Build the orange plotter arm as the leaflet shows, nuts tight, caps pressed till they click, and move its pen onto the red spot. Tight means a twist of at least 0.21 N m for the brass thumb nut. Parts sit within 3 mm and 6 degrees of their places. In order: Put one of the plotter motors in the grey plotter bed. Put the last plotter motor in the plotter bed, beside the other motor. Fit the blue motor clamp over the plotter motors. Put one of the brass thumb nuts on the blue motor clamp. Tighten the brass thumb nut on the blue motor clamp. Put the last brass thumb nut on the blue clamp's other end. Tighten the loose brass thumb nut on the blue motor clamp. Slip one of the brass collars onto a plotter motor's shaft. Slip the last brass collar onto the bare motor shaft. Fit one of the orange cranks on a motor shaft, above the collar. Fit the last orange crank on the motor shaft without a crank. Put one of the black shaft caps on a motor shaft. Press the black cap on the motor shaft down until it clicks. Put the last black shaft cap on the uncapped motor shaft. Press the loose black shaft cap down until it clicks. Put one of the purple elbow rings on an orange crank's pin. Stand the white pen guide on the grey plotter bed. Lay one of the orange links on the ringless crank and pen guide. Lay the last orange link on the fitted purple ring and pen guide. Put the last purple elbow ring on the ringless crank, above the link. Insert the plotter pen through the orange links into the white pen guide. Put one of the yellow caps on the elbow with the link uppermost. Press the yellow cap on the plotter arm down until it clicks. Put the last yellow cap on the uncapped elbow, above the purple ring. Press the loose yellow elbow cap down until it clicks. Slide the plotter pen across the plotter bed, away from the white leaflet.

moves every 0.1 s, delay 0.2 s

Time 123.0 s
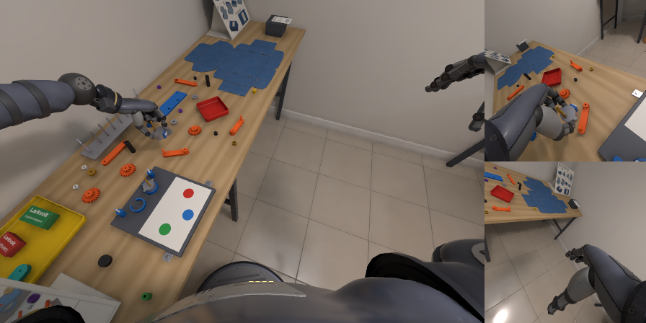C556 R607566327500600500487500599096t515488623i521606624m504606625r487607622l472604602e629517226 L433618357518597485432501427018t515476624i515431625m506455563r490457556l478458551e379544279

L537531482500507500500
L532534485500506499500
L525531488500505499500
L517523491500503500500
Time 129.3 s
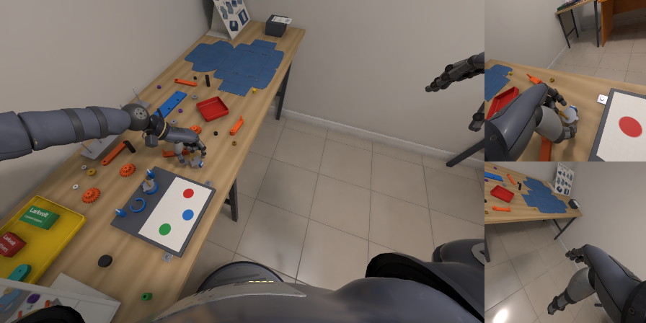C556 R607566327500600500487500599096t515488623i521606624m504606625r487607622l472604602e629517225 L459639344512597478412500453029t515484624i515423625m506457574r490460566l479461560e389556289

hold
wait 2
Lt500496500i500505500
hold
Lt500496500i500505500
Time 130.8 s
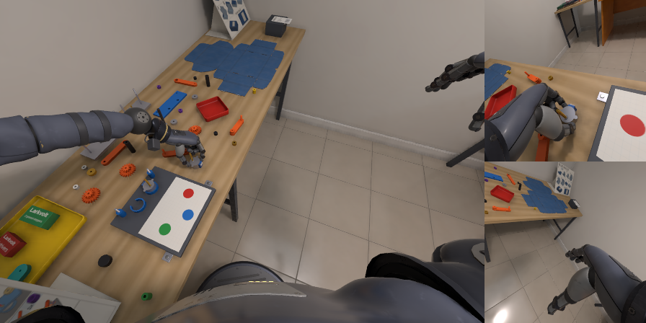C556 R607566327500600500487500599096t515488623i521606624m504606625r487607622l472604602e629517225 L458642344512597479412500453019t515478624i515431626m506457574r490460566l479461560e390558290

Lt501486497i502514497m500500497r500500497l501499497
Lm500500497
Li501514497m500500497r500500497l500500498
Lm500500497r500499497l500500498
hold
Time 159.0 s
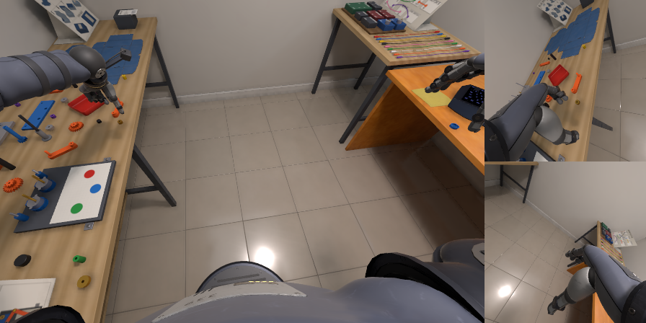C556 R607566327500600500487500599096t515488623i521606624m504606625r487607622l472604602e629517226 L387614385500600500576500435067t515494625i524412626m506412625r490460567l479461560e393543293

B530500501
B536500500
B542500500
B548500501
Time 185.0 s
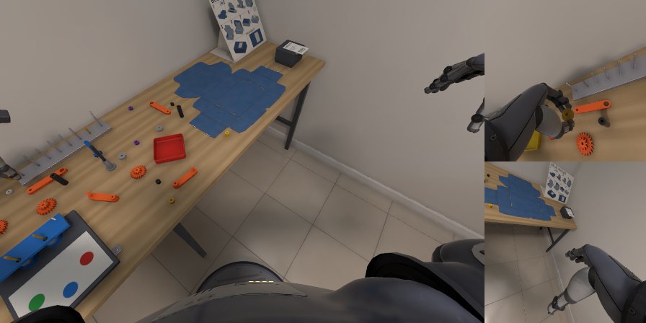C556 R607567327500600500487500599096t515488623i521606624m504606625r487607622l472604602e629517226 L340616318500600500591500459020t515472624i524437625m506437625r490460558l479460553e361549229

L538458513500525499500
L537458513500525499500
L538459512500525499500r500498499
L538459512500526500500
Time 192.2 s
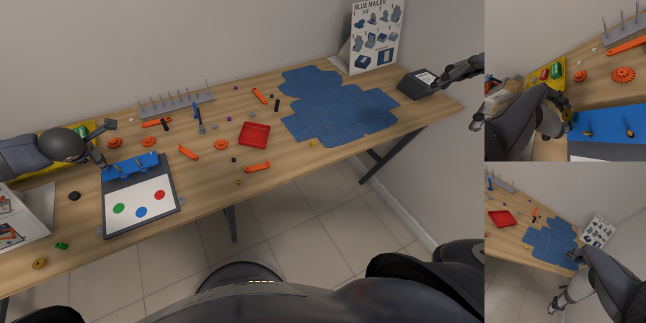C556 R607566327500600500487500599096t515488623i521606624m504606625r487607622l472604602e629517225 L388630334500600500572500430020t514473625i523439625m506438625r490457556l478458551e365550254

hold
L500501500
L499500500
L499500499
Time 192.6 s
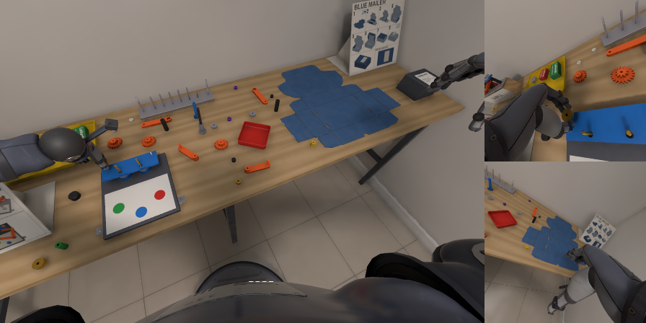C556 R607566327500600500487500599096t515488623i521606624m504606625r487607622l472604602e629517225 L389630334500600500572500430020t514473625i523438625m506438625r490457556l478458551e365550254

L500500499
L501501500
hold
hold
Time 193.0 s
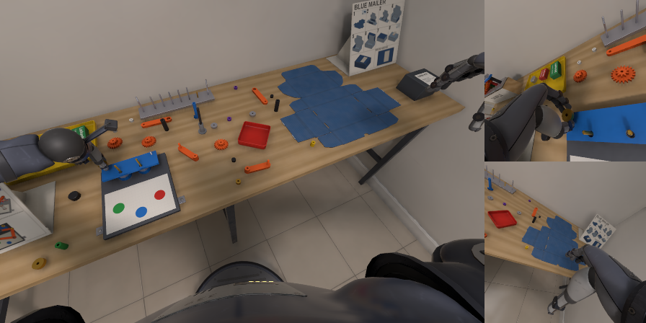C556 R607566327500600500487500599096t515488623i521606624m504606625r487607622l472604602e629517225 L388630334500600500572500430020t514473625i523438625m506438625r490457556l478458551e365550254

hold
L500502500
L500503500
L500503500
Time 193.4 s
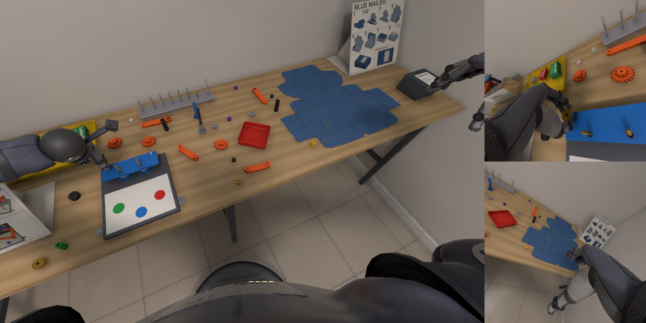C556 R607566327500600500487500599096t515488623i521606624m504606625r487607622l472604602e629517225 L389630334500600500572500430020t514473625i523438625m506438625r490457556l478458551e365551254

L500503500
hold
hold
hold
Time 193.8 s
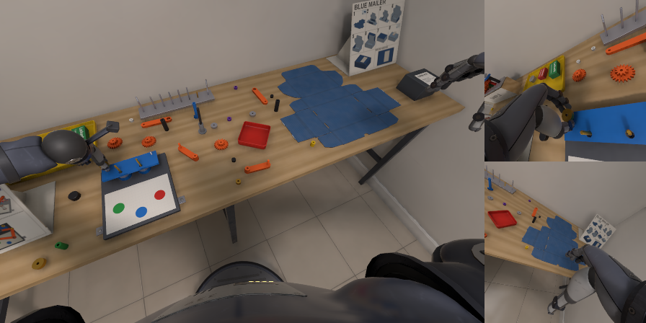C556 R607566327500600500487500599096t515488623i521606624m504606625r487607622l472604602e629517225 L389632334500600500572500430020t514473625i524438625m506437625r490457556l478458551e365551255

L501500500500512500500
L501500499500523500500
L500500499501527500500
L500500499501527500500
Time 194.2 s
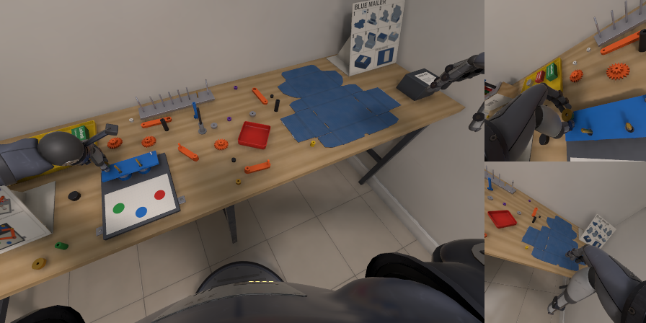C556 R607566327500600500487500599096t515488623i521606624m504606625r487607622l472604602e629517225 L388632334500600500566500425020t514473625i523438625m506437625r490457556l478458551e365551253

L500500500500527500500
L501500500499527500500e497495489
L501500499500527499500
L500500499500525499500
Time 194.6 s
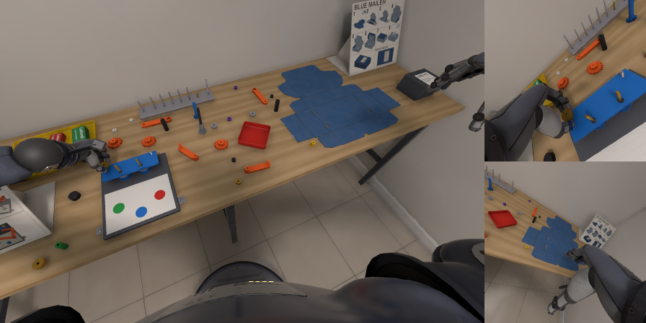C556 R607566327500600500487500599096t515488623i521606624m504606625r487607622l472604602e629517226 L389632334500600500531500405020t515473625i524438625m506438625r490457556l478458551e363551245

L500500500501516500500
hold
hold
L500500500
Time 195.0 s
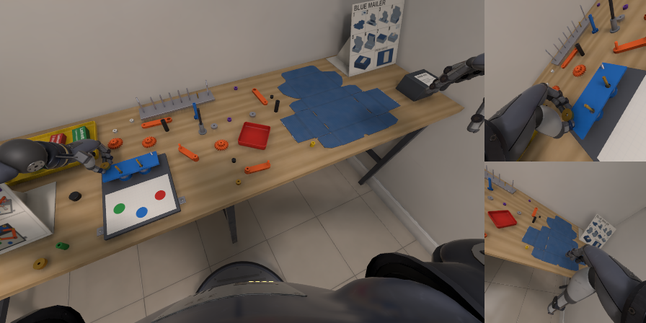C556 R607567327500600500487500599096t515488623i521606624m504606625r487607622l472604602e629517226 L389633334500600500496500400020t515473625i523438625m506438625r490457556l478458551e362550242

Lt500489497i499506498m501505498
Lt500496499i500502499m500502499
Lt500501500i500499500m500499500
Lt500502500i500498500m499498500
Lt500503500i500497500m500497500
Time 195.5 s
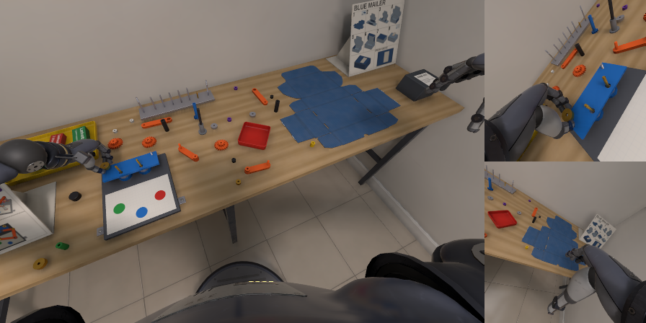C556 R607567327500600500487500599096t515488623i521606624m504606625r487607622l472604602e629517226 L389633334500600500496500400022t515474625i524437625m506437625r490457556l478458551e362550242

Lt500504500i500496500m500496500
Lt500504500i500494500m500493500r500502503l501502502
Li500494500m500494500r500503504l501503503
Lt500501499r500502507l500502505
Lm501499500
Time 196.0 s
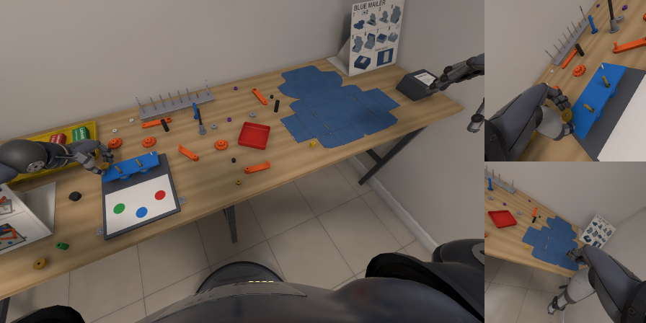C556 R607567327500600500487500599096t515488623i521606624m504606625r487607622l472604602e629517225 L389633334500600500496500400032t515478625i524431625m506431625r490458557l479459552e362550242

Lt500499500i500499501r500501503l500500503
Lr500500502
Lr500500502l501500502
Lr500500502
Lr500500502l500500502
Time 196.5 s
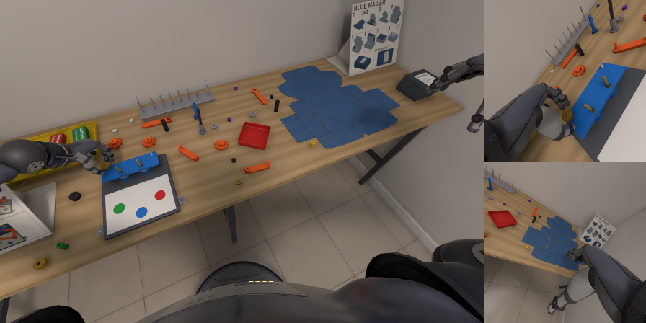C556 R607567327500600500487500599096t515488623i521606624m504606625r487607622l472604602e629517226 L389633334500600500496500400035t515478624i524428626m506428625r490460564l478461557e362550242

hold
L500501504l500500501
L499503509499499500500
L494502509499495500500
L488500508500490500500
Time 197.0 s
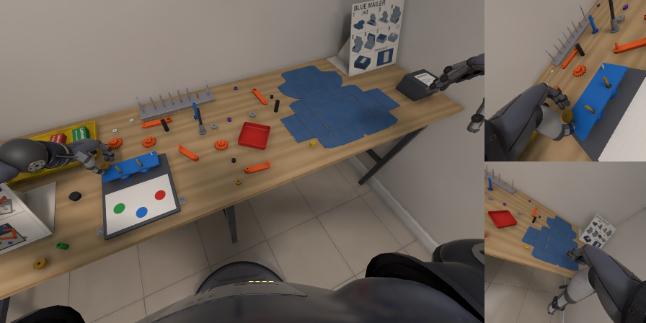C556 R607567327500600500487500599096t515488623i521606624m504606625r487607622l472604602e629517226 L389633335500600500497500400035t515479625i524428626m507428625r490460566l479461560e362550243

L487500510501487500500
L491500513501487500500t500493499
L497500514500487500500t501491499e503499516
L503499514500487500500t503490499e505498517
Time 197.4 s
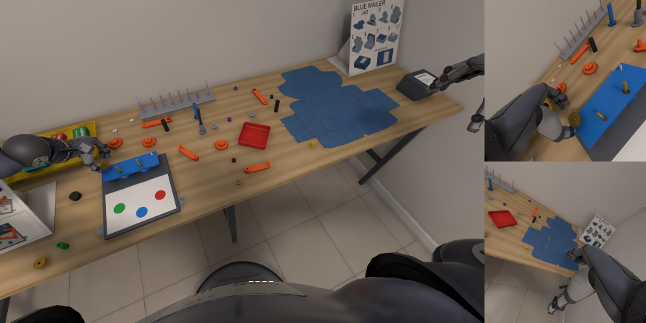C556 R607567327500600500487500599096t515488623i521606624m504606625r487607622l472604602e629517226 L384634339500600500512500401041t513484625i524428626m507428625r490460566l479461560e363550246

L509498511501487500500t505491499
L513499506501487500500t508493499
L516498501501487500500t513493500
L514500494500486500500t512501501
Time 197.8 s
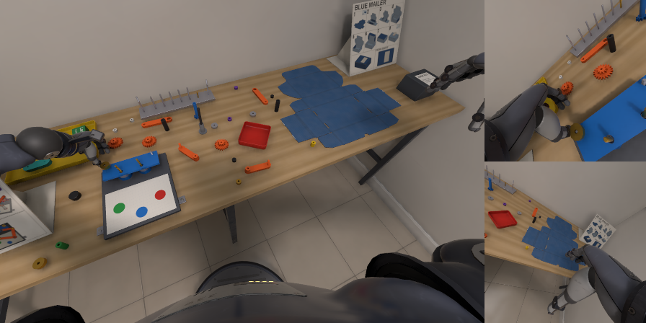C556 R607566327500600500487500599096t515488623i521606624m504606625r487607622l472604602e629517226 L384633343500600499529499404036t505480624i524428626m507428625r490460566l479461560e365550252

L509502488499486500500t508506502
L503501485500487500500t504507501
L496500484500487500500t500506501
L491500486500487500500t497506501
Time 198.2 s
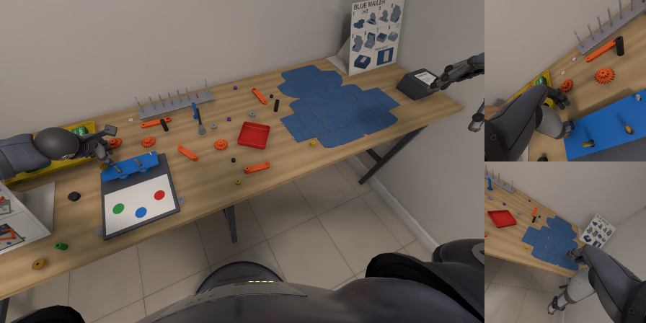C556 R607566327500600500487500599096t515488623i521606624m504606625r487607622l472604602e628517225 L389633341500600500548500412028t520472623i524428626m507428625r490460566l479461560e365551254

R499500501 L487500490500487500500t494504501
L484501493499487500500t492503500
L482501498499487500500t491498499
L483500504500487501500t492494499
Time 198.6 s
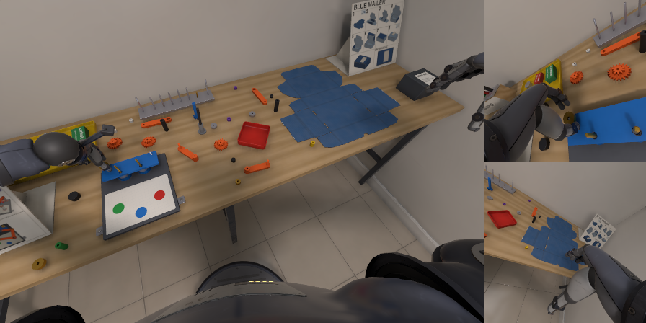C556 R607566327500600500487500599096t515488623i521606624m504606625r487607622l472604602e629517226 L386633336501600501564500423038t523482625i524428626m507428625r490460566l479461560e364551252

R499500500 L488500509500487501500t495491499
R501500500 L494500513500488500500t499491499
L501499513500488500500t502493499
L507499511500487500500t505494500e509498522
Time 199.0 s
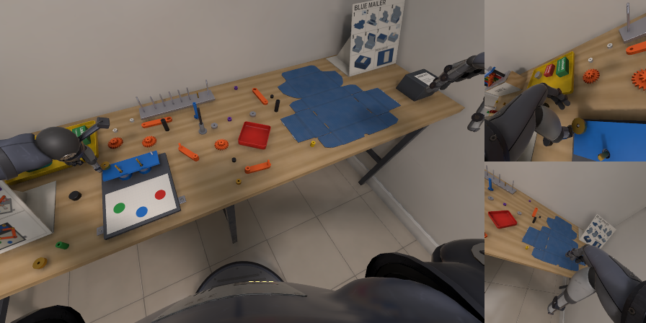C556 R607566328500600500487500599096t515488623i521606624m504606625r487607622l472604602e629517226 L380633336500600500578500438039t510482624i524428626m507428625r490460566l479461560e366552255

L511500508500487500500t508497501
L514500505500487500500t510503502
L516501498500487500500t510508502
R501501500 L515501491500487500500t507513503
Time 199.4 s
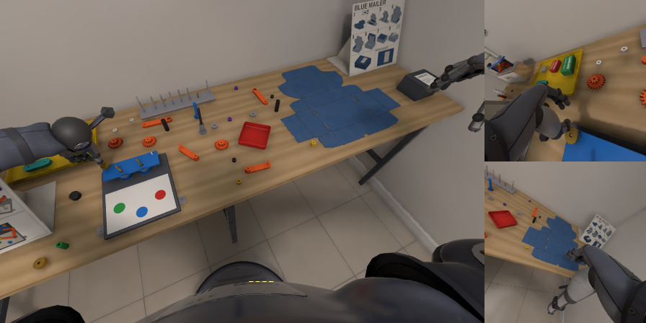C556 R607566327500600500487500599096t515488623i521606624m504606625r487607622l472604602e629517226 L381633340500600500590500456024t510467622i524428626m507428625r490460566l479461560e369552263

L510502486500488500500t502515503
L504502483499488500500t497513502
L497500483499487500500t495508500
R498499500 L492500485500487500500t494503500
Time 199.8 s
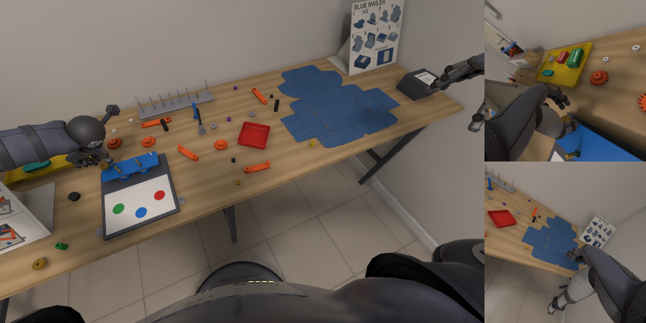C556 R607567327500600500487500599096t515488623i521606624m504606625r487607622l472604602e629517225 L386633336500600501597500475036t522479625i524428626m507428625r490460566l479461560e371553266

L488500489500487500500t495500500
L487500494500487500500t496496500
R500500500 L487500500500487500500t498493499
L489500505500487500500t501492499
